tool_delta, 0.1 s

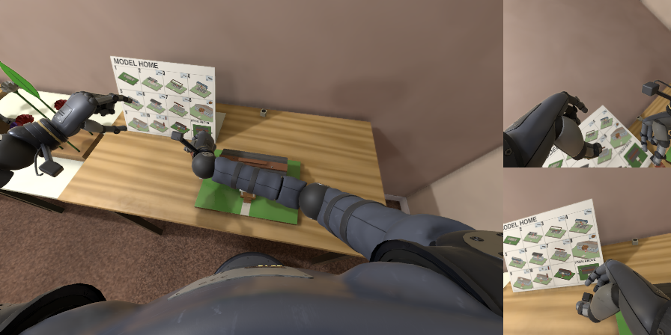R -224 560 436, -69 64 34, 43 0 90, 20, tips 15 23 125, 15 71 125, 6 43 74, -10 40 67, -21 39 60. L -340 366 382, 46 67 59, -41 75 -53, 43, tips 15 -7 124, 15 -86 125, 6 -43 74, -10 -40 66, -21 -39 59. Base. Camera 1478, 0 86 51, 100 0 0

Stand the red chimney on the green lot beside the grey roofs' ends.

R486501511500500499499t499499499i500500500m500500500r500500500l500500500 L500500500500500500501t500500500m500500500r500500500l500500500 B500500500
